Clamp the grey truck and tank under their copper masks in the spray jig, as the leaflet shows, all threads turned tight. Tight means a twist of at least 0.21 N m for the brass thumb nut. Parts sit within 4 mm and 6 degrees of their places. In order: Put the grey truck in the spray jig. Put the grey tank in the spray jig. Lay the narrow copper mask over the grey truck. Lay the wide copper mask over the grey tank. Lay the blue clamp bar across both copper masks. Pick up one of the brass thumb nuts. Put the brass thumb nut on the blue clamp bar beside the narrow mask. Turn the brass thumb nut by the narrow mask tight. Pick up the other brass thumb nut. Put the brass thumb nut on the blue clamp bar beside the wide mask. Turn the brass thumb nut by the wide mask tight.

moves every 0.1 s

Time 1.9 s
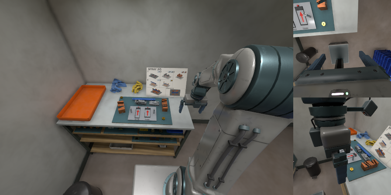C544 R566630356500600501600500497110e545524284

hold
B500500504
B500500516
B500500533
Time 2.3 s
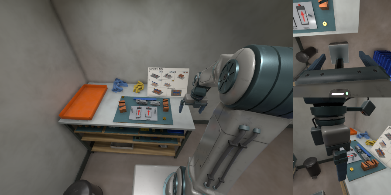C544 R566630356500600501600500497110e544524284

R499500500 B500500549
B500500560
R499500500 B500500567
B500500570
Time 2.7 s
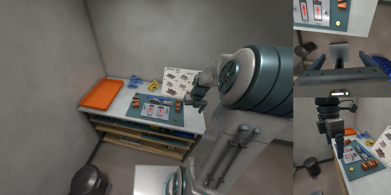C544 R566630356500600501600500497110e545524284

B500500570
B500500567
B500500559
B500500547
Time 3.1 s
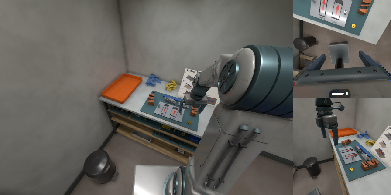C544 R566630356500600501600500497110e545524284

B500500533
R501500500 B500500518
R502500500 B503500501
B511500484
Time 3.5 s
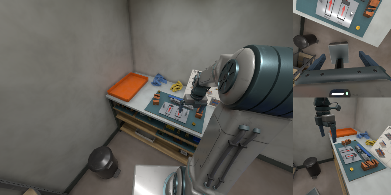C543 R566629356500600501600500497110e544524284

B523499467
B534498453
B543498442
R501500500 B549497436
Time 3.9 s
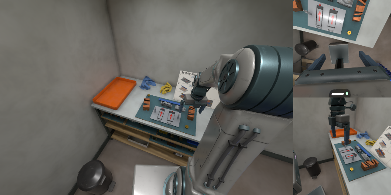C544 R566630356500600501600500497110e544524282

R501500500 B553497431
B553497431
B550497435
B544497441
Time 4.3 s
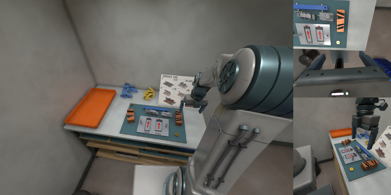C544 R566630356500600501600500497110e544524282

B536498452
B526499467
B515499483
R499499498
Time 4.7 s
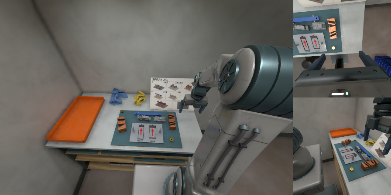C544 R566630356500600501600500497110e545524284

R499499499
hold
hold
hold
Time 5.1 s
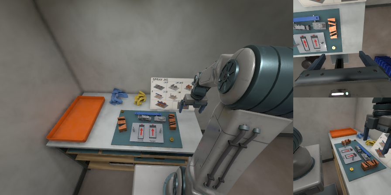C544 R566630356500600501600500497110e545524284

hold
R493504503500496500478 B500500500
R486510507500492500460
R475517512500486500460
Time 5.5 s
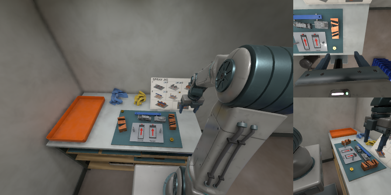C544 R562633358500600501600500506069e544524286

R466522515500480500466
R460528518500476500500
R456531521500474500500
R454531522500473500500
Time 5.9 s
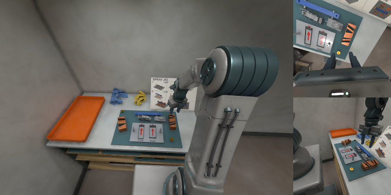C544 R544645366500600500591500542045e543528298

R453531522501473500500
R453531521501473500500
R453531521500473501500
R454531521500473501500
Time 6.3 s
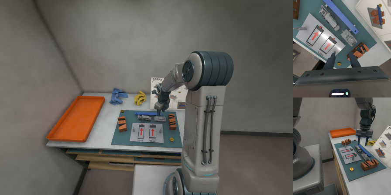C544 R526657374500600500570500571045e538536313

R454531522500473500500
R454531521501473500500
R455532520501474500500
R461530518500477500500
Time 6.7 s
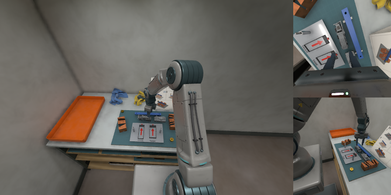C544 R503673384500600500532500595045e531548328

R467526516500480501500
R477520511501486501500
R487513506501492500500
R495506502
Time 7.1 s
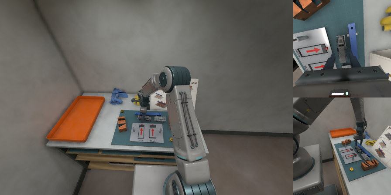C544 R494681388500600501514499599045e526558336

hold
R501500500
hold
hold
R500507500
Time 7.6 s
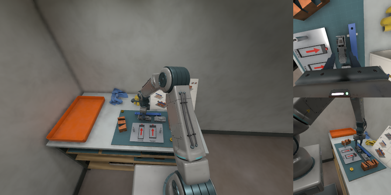C544 R494681388500600501514499599045e526558336

R500515499
R500522500
R500526499
R500521500
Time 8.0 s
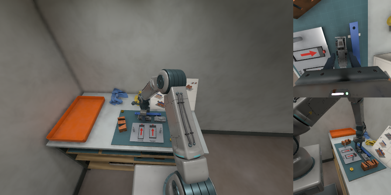C544 R494690388500600501514499599045e524563340

R500514500
R500507500
hold
hold
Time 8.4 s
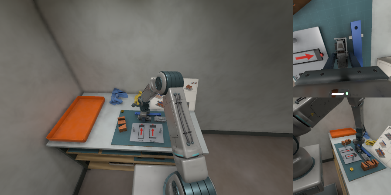C544 R494694388500600501514499599045e523566342

R500499500500499500480
hold
hold
hold
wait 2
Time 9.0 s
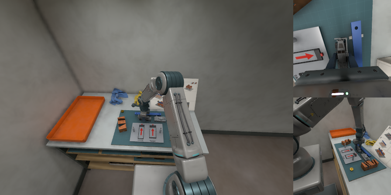C544 R494694388500600501513499599035e523566342

R500491499500501500500
R500481497500504500500
R499473491500512500500
R497470484500521500500
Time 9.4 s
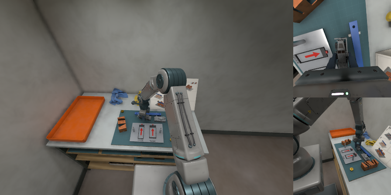C544 R494687386500600501522499598035e523560338

R496475476500532500500
R495483469500541500500
R494492467500546500500
R494497466499548500500
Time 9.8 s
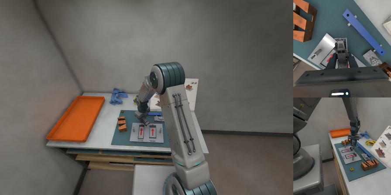C544 R491679372500600501578499563035e517550327

R494501466499547500500
R494504468500544500500
R495507473500537500500
R497509480500528500500
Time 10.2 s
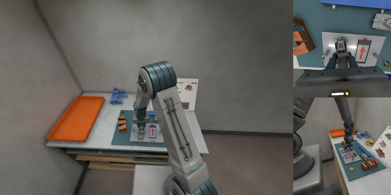C544 R489680361500600501599500512035e508546319

R498512488500517500500
R499513495500507500500
R500508499
hold
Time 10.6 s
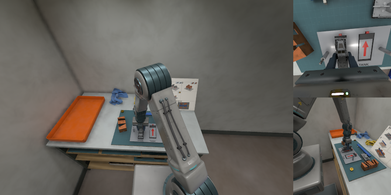C544 R489685357500600501600500496035e504548319

hold
R500500500
hold
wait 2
R500505499
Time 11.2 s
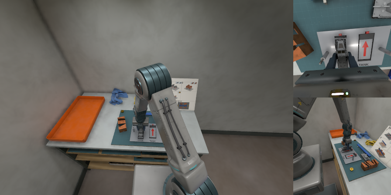C544 R489685357500600501600500496035e504548319

R499510499
R499510500
R500508500
R501507499
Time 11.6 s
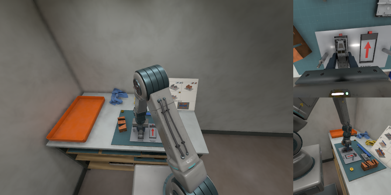C544 R488689357500600501600500496035e503551322

R500506500
hold
hold
hold
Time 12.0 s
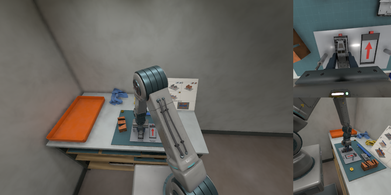C544 R488691357500600501600500496035e503552323

hold
R500501500500500500512
hold
hold
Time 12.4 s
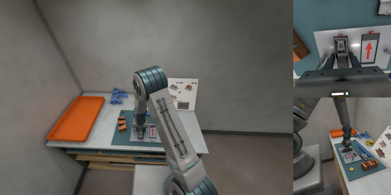C544 R488691357500600501600500497047e503552323

hold
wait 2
R501491500
R501480500500500500503
R503467502500497500500
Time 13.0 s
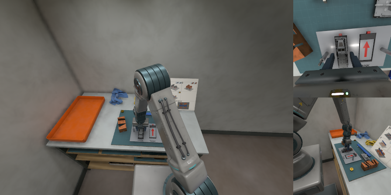C544 R489687357500600501600500497050e504549320

R507459504500493500500
R516463511500484500500
R525474518500473500504
R534487526499463500500
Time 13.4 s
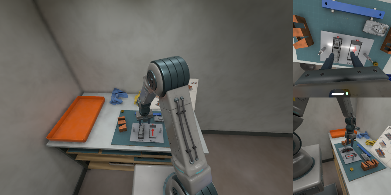C544 R495672362500600501598500521054e514541315

R540496531499457500500
R544501533500454500500
R544501533500452500500
R542504531500454500500
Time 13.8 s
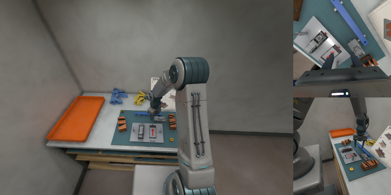C544 R513671376500600500563500578054e532544323

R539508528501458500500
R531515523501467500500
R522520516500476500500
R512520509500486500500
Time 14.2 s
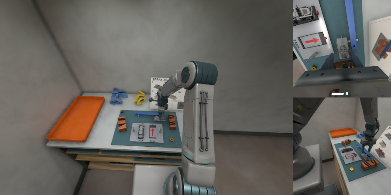C544 R527677386500600500516500599054e545551331

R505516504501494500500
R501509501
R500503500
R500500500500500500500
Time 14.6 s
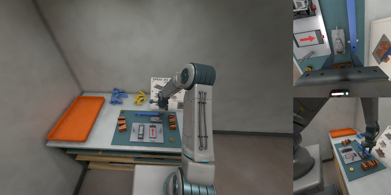C544 R529681387500600501511499599054e546554334

hold
hold
hold
R493496499
R483494498
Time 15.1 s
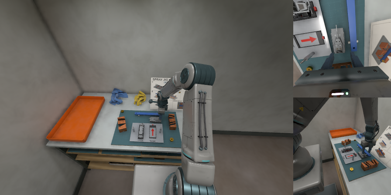C544 R526680387499600501511499599054e545554334

R474501497
R470511497
R477525498
R487533499
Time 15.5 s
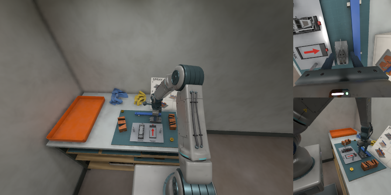C544 R516688386500600501511499599054e538557337

R495529500
R499519500
R500508500
R500502500
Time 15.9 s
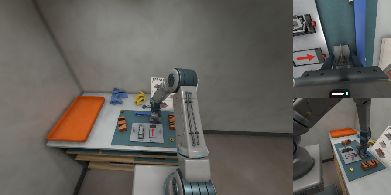C544 R515695386500600501511499599054e536563341

hold
R500500500500499500482
hold
hold
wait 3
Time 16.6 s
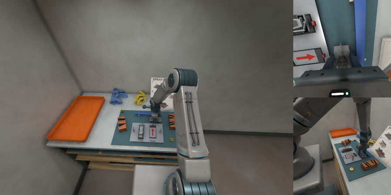C544 R515695386499600501510499600047e536563341

R500491499500501500500
R500480499500502500500
R500466497500504500500
R500456494500509500500e498470476
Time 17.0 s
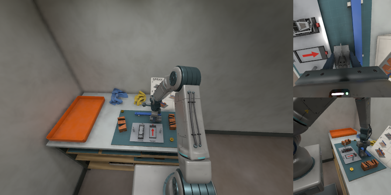C544 R515689386499600501512499599047e537557337

R499453487500520500500e493466469
R497456481499531500500
R496469475499540500500
R495484472499546500500
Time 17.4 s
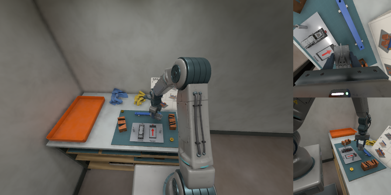C544 R514669378499600501554499584047e533543323

R495496471499548500500
R496503472500547500500
R497513473500545500500
R496522475500542500500
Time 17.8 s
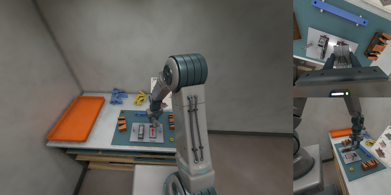C544 R512670365499600501596500529047e525539316

R497532482499531500500
R498536489499518500500
R500530495500508500500
R500519498500503500500
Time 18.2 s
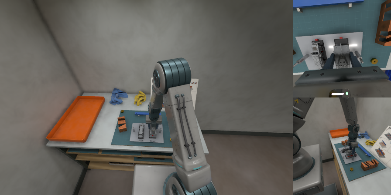C544 R511684359500600501600500497047e519545322

R500509499
hold
hold
hold
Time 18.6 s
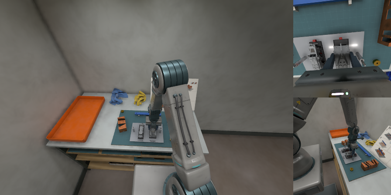C544 R511686359500600500600500496047e518547324

hold
R500505500
R500509500
R500510500
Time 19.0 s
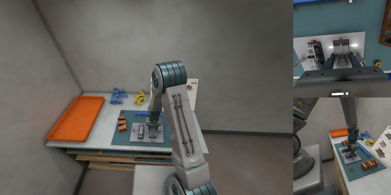C544 R511688359500600500600500496047e518549326

R500508499
R500506499
R500505500
R500504500
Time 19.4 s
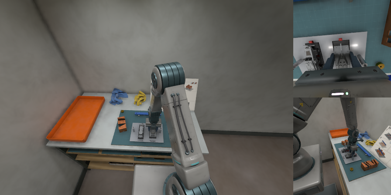C544 R511692359500600500600500496047e518551328

hold
hold
R500500500500500500512
hold
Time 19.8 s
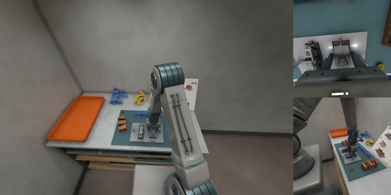C544 R511692359500600501600500496059e517551328

hold
hold
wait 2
R500491500
R500480500500500500504
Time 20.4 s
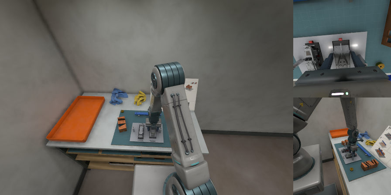C544 R511690359500600501600500496059e518550327

R500466499
R501456500500500500503
R508451504
R517452507500500500504
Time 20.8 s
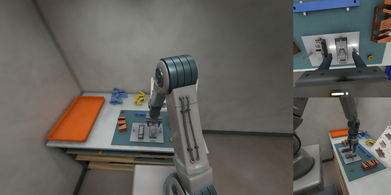C544 R513673360500600501600500496066e521539315

R531465514
R543480520
R549494524
R550502524
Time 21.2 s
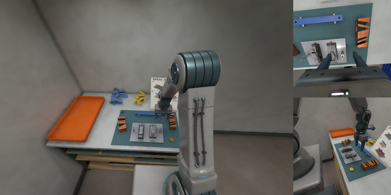C544 R529662368500600501600500496070e531535312

R550512523
R547520522
R537528517
R525533512
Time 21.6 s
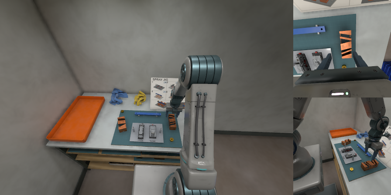C544 R549670377500600501600500496070e540543322

R513528506
R505520502
R501509500
hold
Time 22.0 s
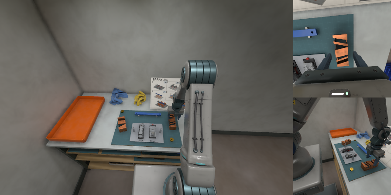C544 R553679379500600501600500496070e543549329

R499500500500501500500
hold
hold
hold
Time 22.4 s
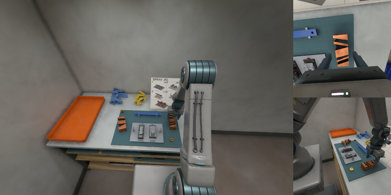C544 R553679379500600501600500495070e543549329

R500507500
R499514500
R499521500
R500523500
